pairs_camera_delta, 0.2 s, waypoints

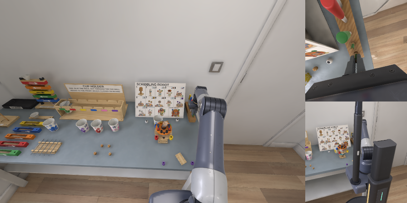R 334 100 943, 1 76 65, 100 2 -4, 6. Base. Camera 1528, 0 -76 -65

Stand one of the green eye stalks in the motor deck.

position x=+0 y=-13 z=-12 rotation rx=+0.1 ry=+0.0 rz=+0.0 grip=-6 | base forward=+0 left=+0 turn_left=+0.0
